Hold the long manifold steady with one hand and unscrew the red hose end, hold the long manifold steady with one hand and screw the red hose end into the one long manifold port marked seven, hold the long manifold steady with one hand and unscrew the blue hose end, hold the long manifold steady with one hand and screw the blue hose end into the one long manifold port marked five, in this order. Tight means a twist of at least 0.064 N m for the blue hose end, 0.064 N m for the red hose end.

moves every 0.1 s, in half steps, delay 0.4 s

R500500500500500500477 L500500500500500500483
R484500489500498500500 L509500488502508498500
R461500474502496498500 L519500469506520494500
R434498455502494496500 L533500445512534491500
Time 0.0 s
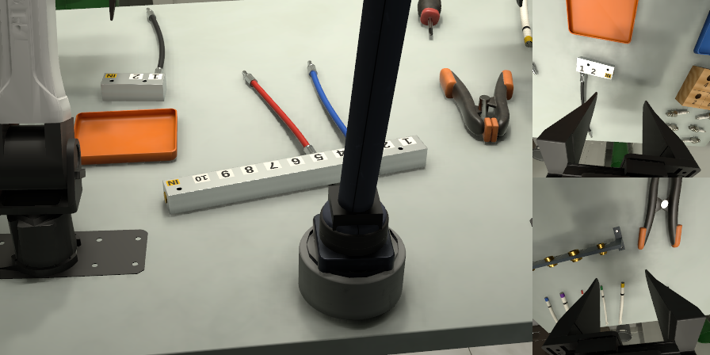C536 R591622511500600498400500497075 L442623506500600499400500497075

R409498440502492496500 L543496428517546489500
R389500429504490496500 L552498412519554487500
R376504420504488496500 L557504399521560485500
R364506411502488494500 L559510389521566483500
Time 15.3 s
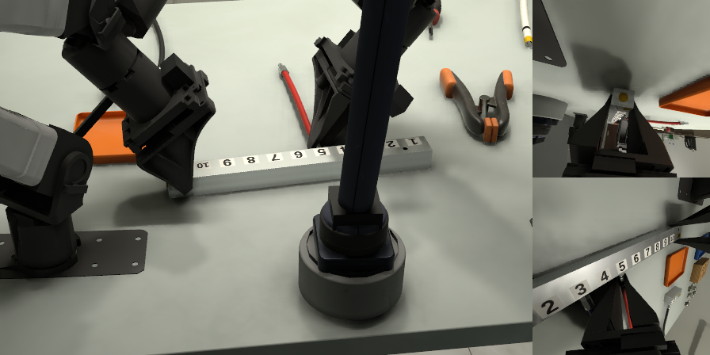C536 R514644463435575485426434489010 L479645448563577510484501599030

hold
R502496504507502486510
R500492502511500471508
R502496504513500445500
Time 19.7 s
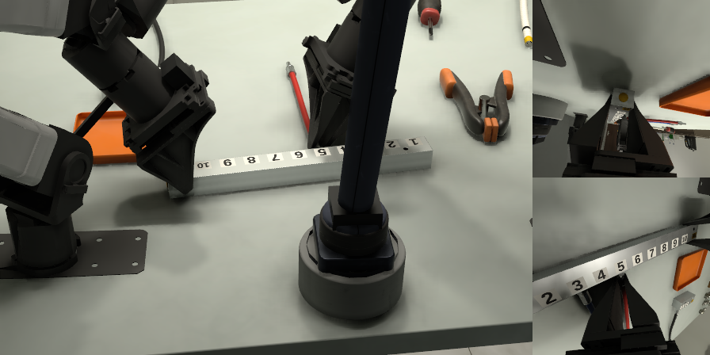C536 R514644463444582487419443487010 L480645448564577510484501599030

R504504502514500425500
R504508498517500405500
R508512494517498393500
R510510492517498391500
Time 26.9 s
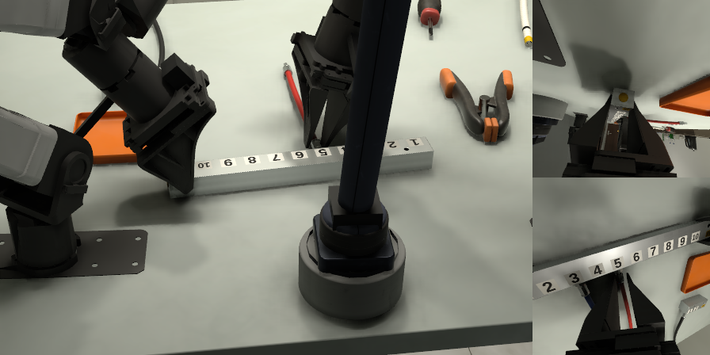C536 R514644463470595492406469485018 L480644448564576510484501599030

R504498498503498480500
R502496500495500514489
R500496500492500548500
R498494500488502576500
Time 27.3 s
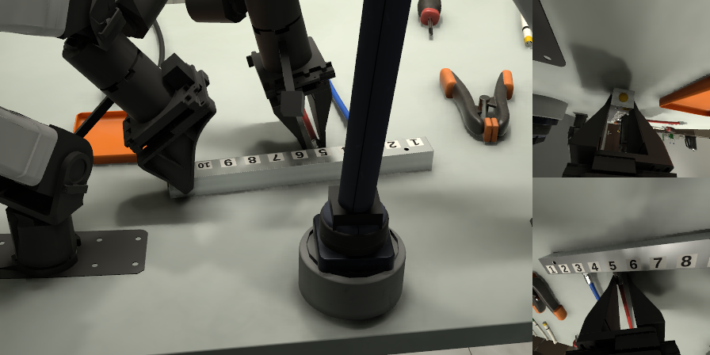C536 R515645463525597500404525484018 L480644448564576510484501599030

R492494502487500600500
R494492502485500609500
R496492502487500609496
R500490502489500600500
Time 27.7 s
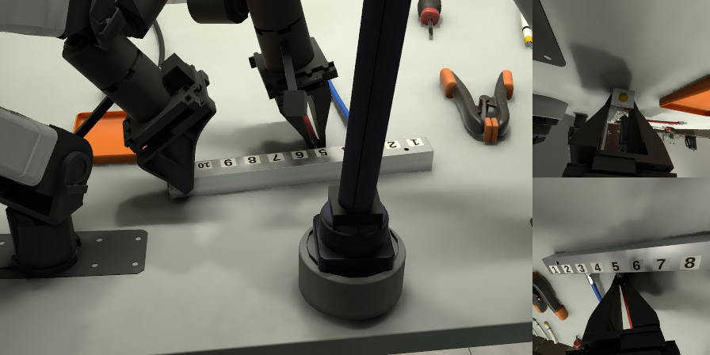C536 R516644463516599498402516484010 L480644448564576510484501599030

R502492502492500582504
R502494502493500560500
R502496502496500534500
hold
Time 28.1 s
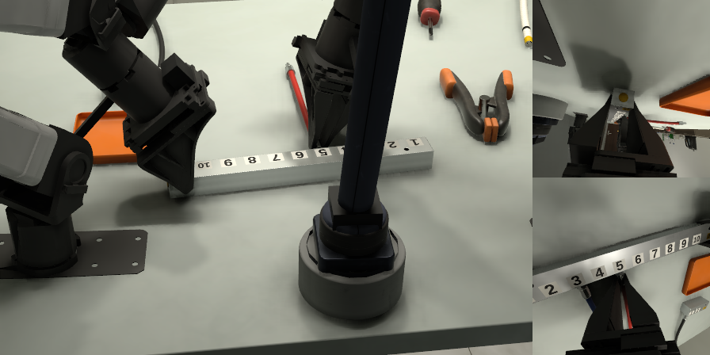C536 R514644463456589489412455487010 L480644448564576510484501599030

hold
R502498504504502502500
hold
hold
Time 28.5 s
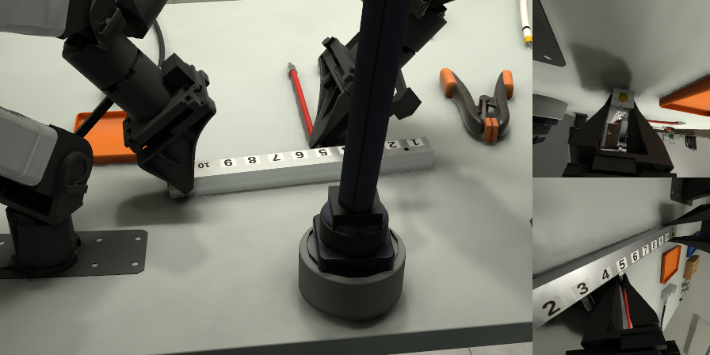C536 R514643463429569485431428490010 L480644448564576510484501599030

R500496502507500486510
R500494500509498470508
R502500500513500443500 L498506500500502502500
R500504498514500423500
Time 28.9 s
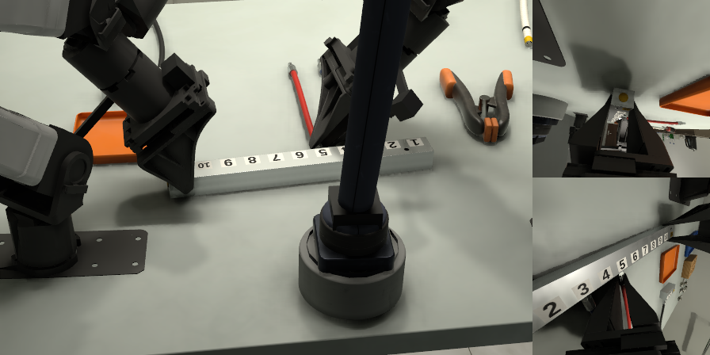C536 R514643463429569486432427490010 L480644448564576510484501599030

R500508496515498403500
R504510494515498391500
R508508494515498391500
R510506492515496399500
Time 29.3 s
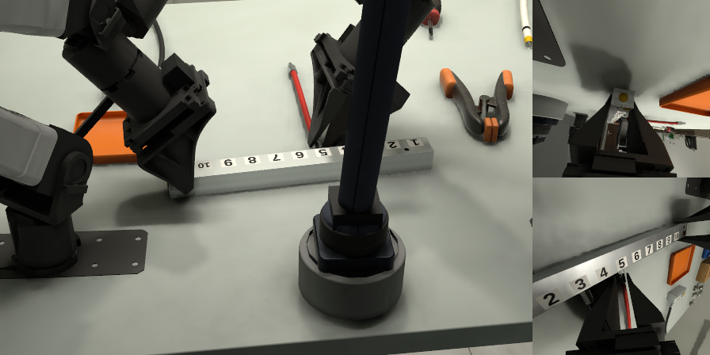C536 R514643463445583489418444487018 L480645448564577510484501599030

R508502494512498418500
R506500496509498442500
R502498498503500480500
R500498500495500514489
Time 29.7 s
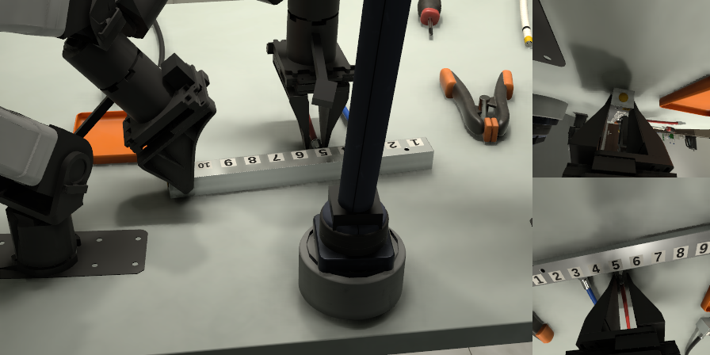C536 R514645463502600497401501484018 L480645448564577510484501599030

R498498500492500548500
R498496502488502576500
R492496502487500600500
R494494504487500607500
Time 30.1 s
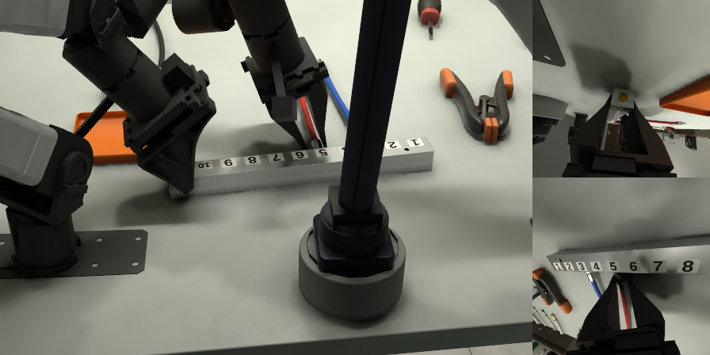C536 R515644463529596501406529484018 L480645448564577510484501599030

R498492504487500607496
R500492504489500600500
R502492504492500580500
R504494504495502556500
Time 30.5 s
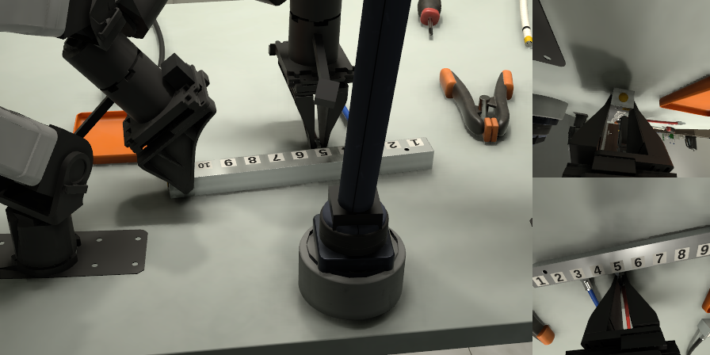C536 R515644463486599494402486485010 L480645448564577510484501599030

R502496504501500518500
R500498502507498484510
R502502502510500450508
R502504502514500425500
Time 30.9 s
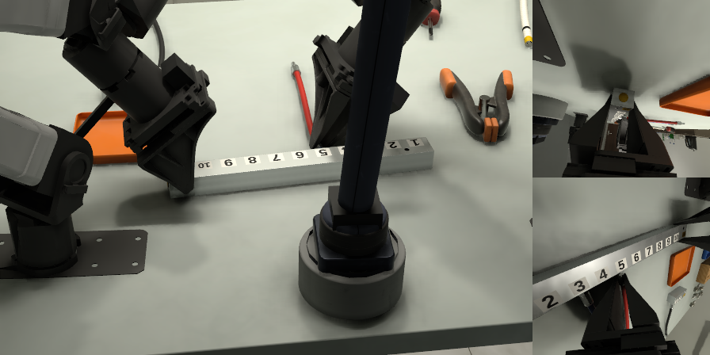C536 R514643463437576487425435489010 L480645448564577510484501599030

R502508498515498405500
R504510494515498393500
R506508492515498393500
R508506490515496399500
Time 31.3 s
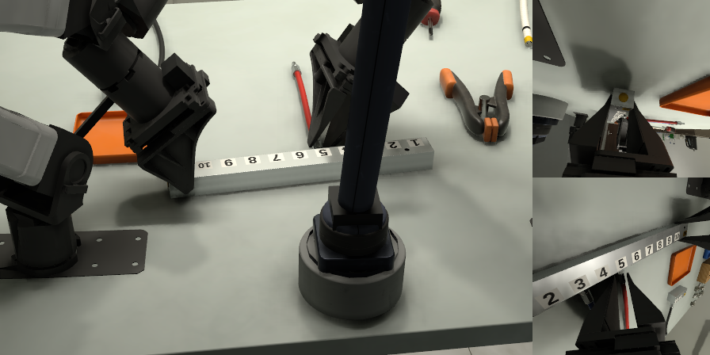C536 R514643463445583489418444487018 L480645448564577510484501599030

R506502492512496418500
R504500494509498442500
R502498498503500480500
R500498502495500516489
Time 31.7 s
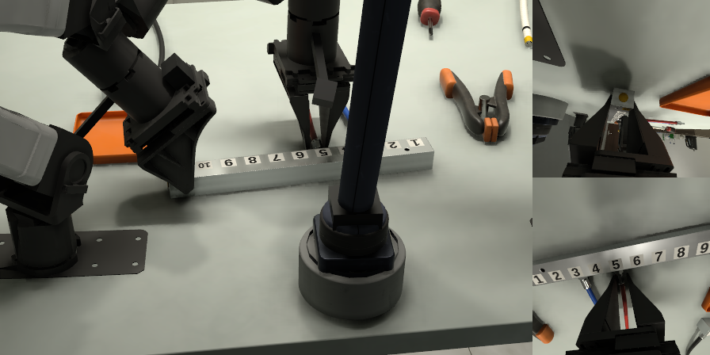C536 R514645463502600497401501484018 L480645448564576510484501599030

R496498500492502550500
R492496502488502578500
R492496504487500598500
R494494504487500607496
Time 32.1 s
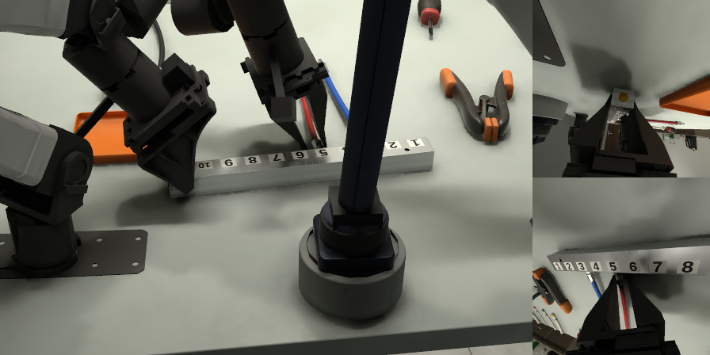C536 R515645462530595501406530484018 L480645448564576510484501599030

R498492504487500609500
R500492504489500602500
R502494506492502580500
R502496506495502556500
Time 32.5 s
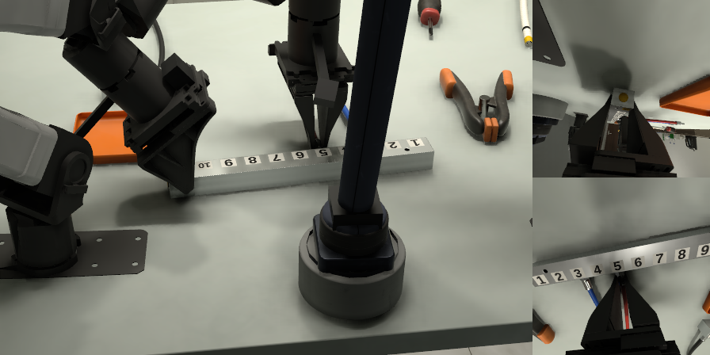C536 R515644463487599493402486485010 L480645448564576509484501599030

R500498504501500518500
R498500504507498484510
R500502504512500451508
R500504502514500425500
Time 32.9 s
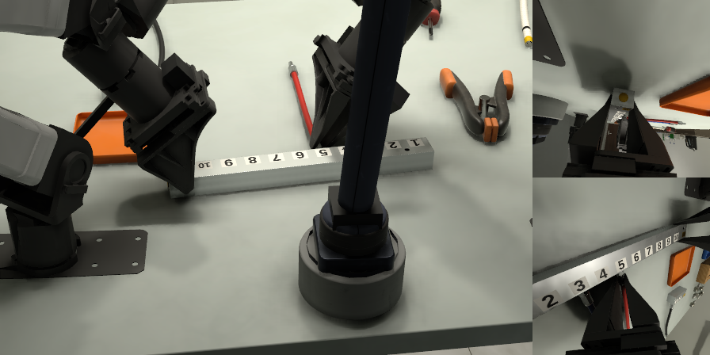C536 R514643463437576487424435489010 L480645448564576509484501599030

R502508498515498405500
R506510496515498393500
R508508494515498393500
R508504492515496401500
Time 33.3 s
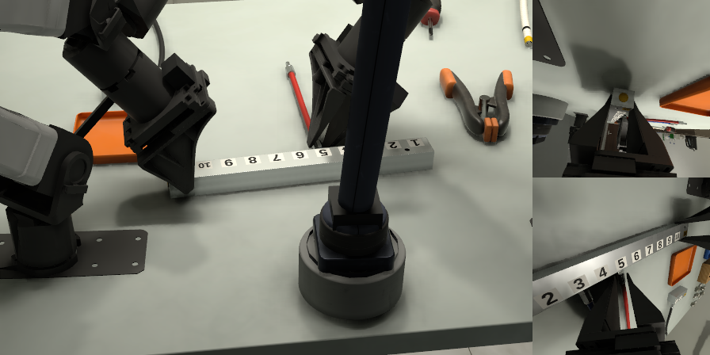C536 R514643463446583489418444487018 L480645448564576510484501599030

R508502492514496419500
R506500494509498442500
R504498498503500480500
R500496500495500514489
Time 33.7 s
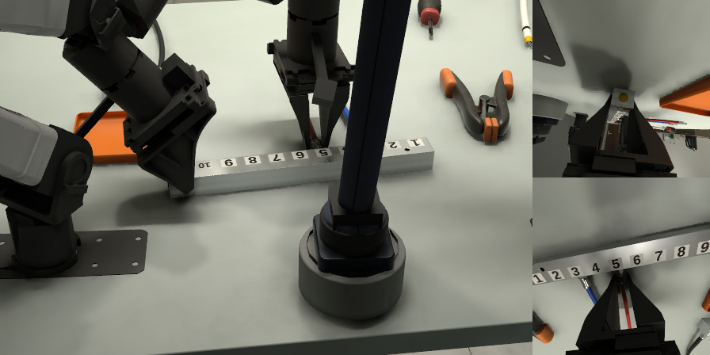C536 R514645463502600497401501484018 L480645448564576510484501599030

R498498500492502548500
R492498502488502578500
R494496502487502598500
R494494504487500607496
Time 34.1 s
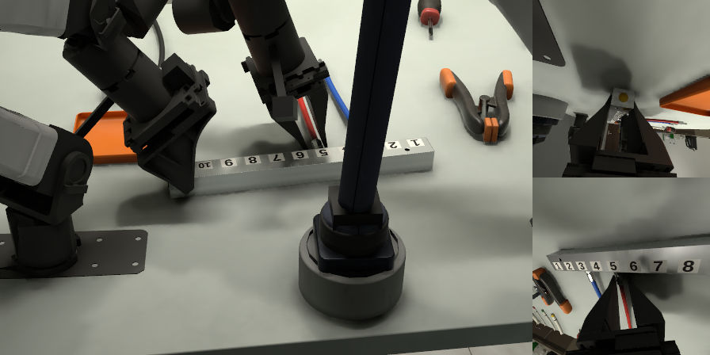C536 R515644463529596501406529484018 L480645448564576510484501599030

R498494504487500607500
R500492504489500600500
R500494504492500580500
R502496504495502558500
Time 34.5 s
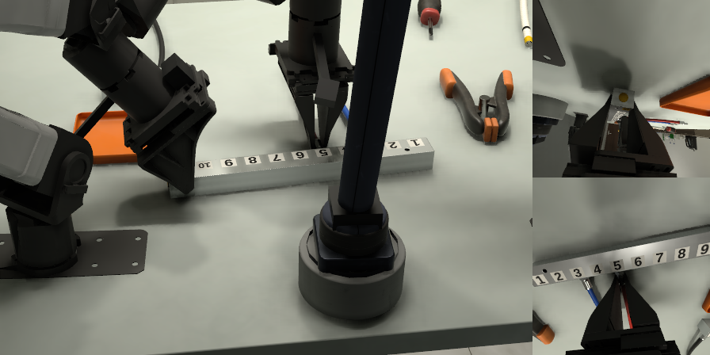C536 R515644463486599494402486485010 L480645448564576509484501599030

R502498506498502534500
hold
hold
hold
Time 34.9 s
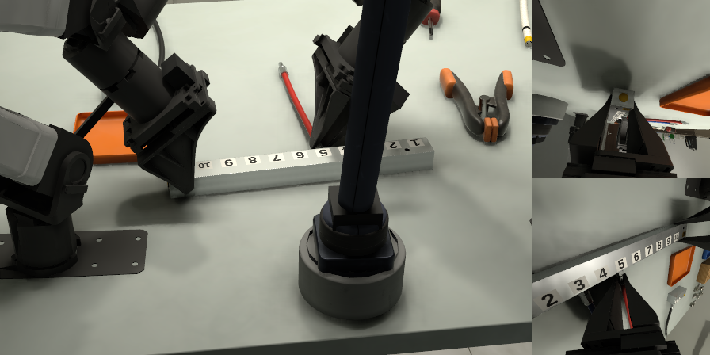C536 R514643463437576487424435489010 L480645448564576509484501599030

R500500504504502502504
R500498504504502498510
R500498504507500484508
R500498502508500464500
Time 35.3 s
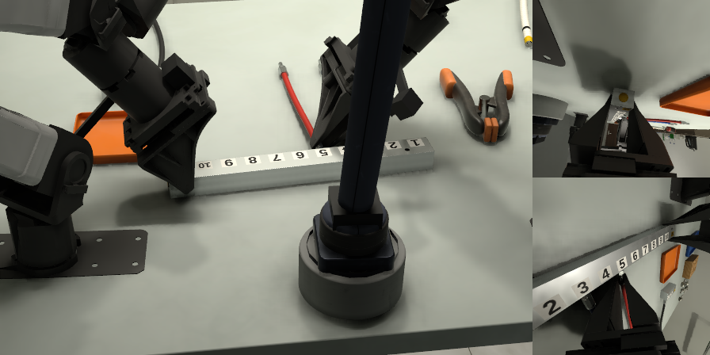C536 R515643463429569486431428490010 L480645448564576509484501599030

R496500500511498440500
R498506496512498418500
R502510494513498400500
R506512492515498393500
